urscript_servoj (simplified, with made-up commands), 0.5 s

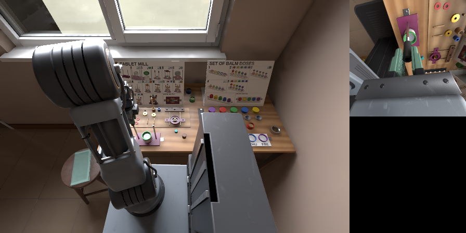R joints 72 13 131 0 36 -73, 162 -314 949, 0 0 -100, 2 -100 0, 17. Torso joints 529. Base. Head -89 54. Camera -59 94 1547, 1 -58 -81, -100 -2 0
servoj([1.2562, 0.2246, 2.2941, 0.0015, 0.6254, -1.2789])
rq_move(208)
set_torso([0.529])
set_base([0.000, 0.000, 0.0000])
set_head([-1.5496, 0.9479])

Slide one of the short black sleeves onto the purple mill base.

servoj([1.2568, 0.2526, 2.2995, 0.0016, 0.5913, -1.2795])
rq_move(218)
set_base([0.000, 0.000, 0.0005])
